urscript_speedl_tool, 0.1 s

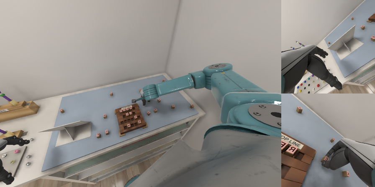R 21 518 431, 0 100 0, -12 0 99, 6, tips 15 33 125, 15 63 125, 6 44 74. L -421 391 74, 0 100 0, 40 0 -92, 96, tips 15 12 123, 21 -106 124, 4 -106 125. Base. Head -35 45. Camera 552, 0 71 71, 100 0 0

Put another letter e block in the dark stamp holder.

speedl(in_tool([0.000, 0.000, 0.000, 0.00, 0.00, 0.00]), a=5) # right
rq_move(255) # right
set_thumb([0.005, 0.061, -0.014]) # right
set_index([0.010, -0.061, -0.014]) # right
set_middle([0.000, 0.000, -0.021]) # right
speedl(in_tool([0.000, 0.000, 0.000, 0.00, 0.00, 0.00]), a=5) # left
rq_move(0) # left
set_thumb([0.000, 0.000, 0.000]) # left
set_index([0.000, 0.000, 0.000]) # left
set_middle([0.000, 0.000, 0.000]) # left
set_base([0.000, 0.000, 0.00])
set_head([0.00, 0.00])
